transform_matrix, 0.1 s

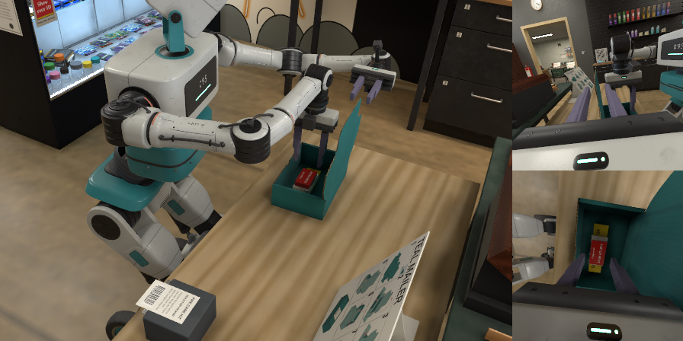R 442 71 113, 0 0 -100, 100 -9 0, 61. L 549 201 272, -10 -100 0, -100 10 0, 36. Base. Camera 647 -1099 939, -24 77 -60, 95 32 4
right matrix: 0.095 0.995 0.001 0.442 0.995 -0.095 0.000 0.071 0.000 0.001 -1.000 0.113; gripper: 0.061
left matrix: -0.002 -0.995 -0.097 0.549 0.000 0.097 -0.995 0.201 1.000 -0.002 0.000 0.272; gripper: 0.036
base: 0.000 0.000 0.000

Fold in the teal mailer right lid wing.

right matrix: 0.095 0.995 0.006 0.441 0.995 -0.095 0.031 0.048 0.031 0.003 -1.000 0.132
